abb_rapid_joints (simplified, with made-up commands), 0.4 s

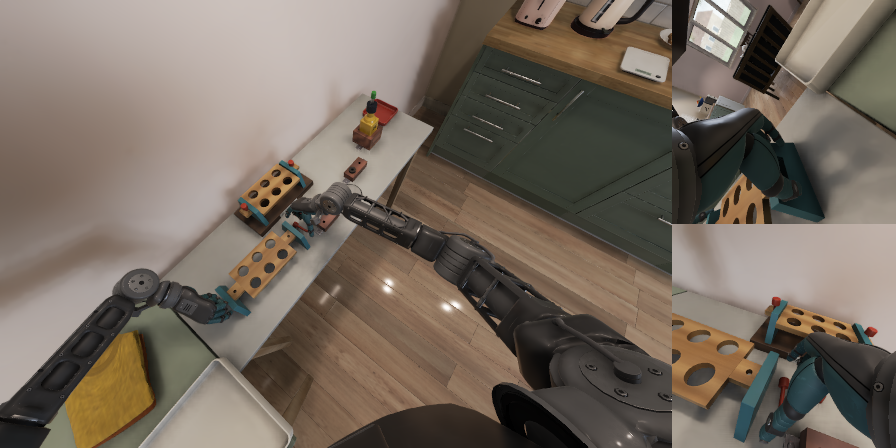R joints 36 22 -50 77 54 -49 10, 581 -32 934, -16 29 -94, 88 48 0, 71, tips 15 -12 123, 16 105 124, 6 44 75, -10 41 66. L joints 45 59 -72 88 110 -78 -140, 414 274 932, 17 -30 -94, 87 49 0, 40, tips 15 -9 125, 15 -84 125, 7 -44 74, -10 -40 66. Torso joints 513. Base. Camera 216 -23 1655, 40 -16 -90, -38 -92 0
T_ROB_R: MoveAbsJ [36.0,22.4,-50.3,77.1,53.6,-48.8,10.4], v10, fine, tool0;
T_ROB_R: g_MoveTo 71.5;
T_ROB_R: Set_thumb [15.1,-12.0,123.0];
T_ROB_R: Set_index [15.6,105.0,123.7];
T_ROB_R: Set_middle [5.8,43.8,74.9];
T_ROB_R: Set_ring [-10.3,40.6,65.7];
T_ROB_L: MoveAbsJ [45.4,58.8,-71.9,88.5,109.9,-78.1,-140.2], v10, fine, tool0;
T_ROB_L: g_MoveTo 39.7;
T_ROB_L: Set_thumb [15.2,-9.0,124.5];
T_ROB_L: Set_index [15.1,-83.9,125.5];
T_ROB_L: Set_middle [6.7,-43.7,73.7];
T_ROB_L: Set_ring [-10.0,-40.3,66.0];
Set_torso [512.5];
Set_base [0.0,0.0,0.0];

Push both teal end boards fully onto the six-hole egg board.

T_ROB_R: MoveAbsJ [35.7,22.4,-50.4,77.8,53.0,-48.9,11.1], v10, fine, tool0;
T_ROB_R: g_MoveTo 45.5;
T_ROB_R: Set_thumb [15.1,4.9,125.0];
T_ROB_R: Set_index [15.6,87.0,125.7];
T_ROB_R: Set_middle [5.8,43.5,75.0];
T_ROB_R: Set_ring [-10.3,40.6,65.8];
T_ROB_L: MoveAbsJ [45.6,58.4,-71.9,88.3,109.8,-78.4,-140.4], v10, fine, tool0;
T_ROB_L: g_MoveTo 39.6;
T_ROB_L: Set_thumb [15.2,-9.6,124.5];
T_ROB_L: Set_index [15.2,-83.2,125.5];
T_ROB_L: Set_middle [6.7,-43.7,73.0];
T_ROB_L: Set_ring [-10.0,-40.9,65.2];
